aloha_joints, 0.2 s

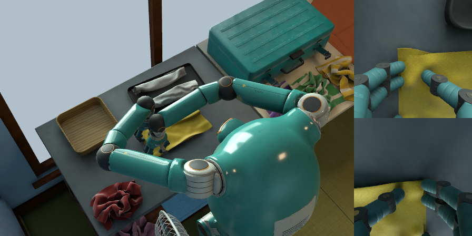R joints 93 -6 -86 61 82 -74 -3, 355 211 798, 0 4 -100, 1 100 4, 21, tips 0 -20 145, 12 19 147, -12 18 147. L joints 71 56 -74 100 -106 78 -31, 452 207 798, 0 4 -100, -2 -100 -4, 22, tips 0 20 146, 12 -18 147, -12 -19 147. Torso joints 475. Base. Camera -393 620 2466, 43 -29 -85, -53 -85 2
[1.231, 0.974, -1.286, 1.746, -1.842, 1.361, -0.535, 0.17, 0.000, 0.020, 0.146, 0.012, -0.018, 0.147, -0.012, -0.019, 0.147, 1.622, -0.108, -1.496, 1.063, 1.436, -1.292, -0.049, 0.17, 0.000, -0.020, 0.145, 0.012, 0.019, 0.147, -0.012, 0.018, 0.147, 0.475, 0.000, 0.000, 0.000]

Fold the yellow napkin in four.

[1.228, 0.970, -1.287, 1.739, -1.845, 1.357, -0.538, 0.17, 0.000, 0.020, 0.145, 0.012, -0.019, 0.146, -0.012, -0.020, 0.147, 1.618, -0.112, -1.499, 1.054, 1.434, -1.289, -0.054, 0.18, 0.000, -0.020, 0.146, 0.012, 0.019, 0.147, -0.012, 0.019, 0.147, 0.475, 0.000, 0.000, 0.000]
